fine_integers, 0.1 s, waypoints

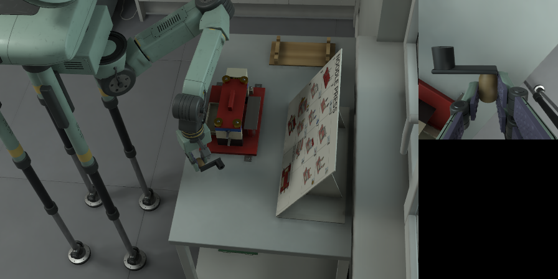R 498 -188 73, -1 0 -100, -80 -59 1, 20. Base. Camera 840 -1179 1560, -17 57 -80, 98 15 -11
49757,-18788,7262,28018,-14134,-76,2001,0,0,0

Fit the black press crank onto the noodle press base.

52335,-19176,9093,30858,-6162,6,1115,28,-56,-3
